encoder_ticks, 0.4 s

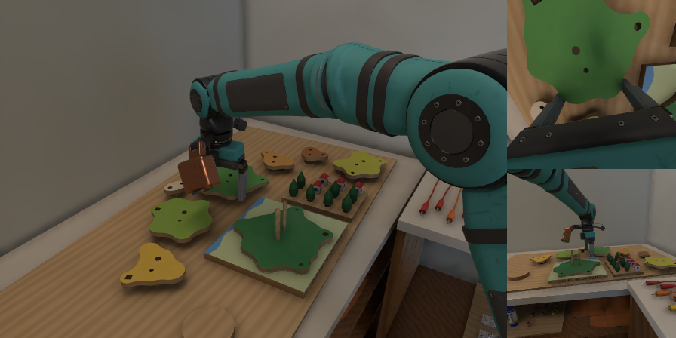R joints -1 27 82 0 72 -123, 906 17 -5, 0 0 -100, -83 -56 0, 103. Camera 184 407 503, 73 -49 -49, -56 -83 -1
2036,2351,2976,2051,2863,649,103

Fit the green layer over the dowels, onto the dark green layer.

2036,2349,2971,2050,2870,649,93
